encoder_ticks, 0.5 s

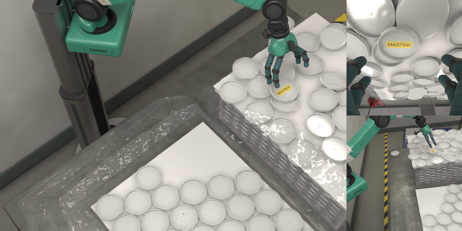R joints 9 51 56 -17 53 -48, 754 -170 311, 31 -29 -91, 68 73 0, 116, tips 18 -66 146, 18 66 146, -18 66 146, -18 -66 146. Torso joints 973. Camera 585 -1235 1730, -11 51 -85, 99 16 -3
2151,2630,2688,1851,2649,1503,116,18,-66,146,18,66,146,-18,66,146,-18,-66,146,973

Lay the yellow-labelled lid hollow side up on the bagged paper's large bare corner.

2172,2679,2630,1882,2667,1463,112,18,-64,146,18,64,146,-18,64,146,-18,-64,146,973
